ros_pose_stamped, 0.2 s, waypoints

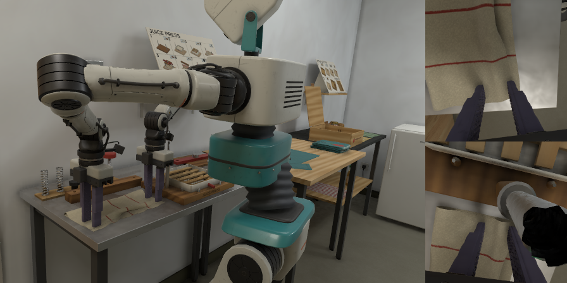R 353 66 19, 0 0 -100, -100 9 0, 36. L 377 307 18, 0 0 -100, -100 10 0, 36. Base. Camera -313 898 450, 47 -86 -21, -87 -49 7
right_pose: {position: {x: 0.3531, y: 0.0660, z: 0.0189}, orientation: {x: 0.673, y: -0.740, z: -0.002, w: 0.002}}
right_gripper: {position: 0.0359}
left_pose: {position: {x: 0.3772, y: 0.3066, z: 0.0178}, orientation: {x: -0.672, y: 0.741, z: 0.000, w: 0.001}}
left_gripper: {position: 0.0357}
base: {forward: 0.0000, left: 0.0000, turn_left: 0.000}

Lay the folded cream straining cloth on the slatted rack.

right_pose: {position: {x: 0.3547, y: 0.0692, z: 0.0625}, orientation: {x: 0.673, y: -0.740, z: -0.002, w: 0.001}}
right_gripper: {position: 0.0499}
left_pose: {position: {x: 0.3786, y: 0.3047, z: 0.0485}, orientation: {x: -0.649, y: 0.761, z: -0.002, w: 0.002}}
left_gripper: {position: 0.0597}
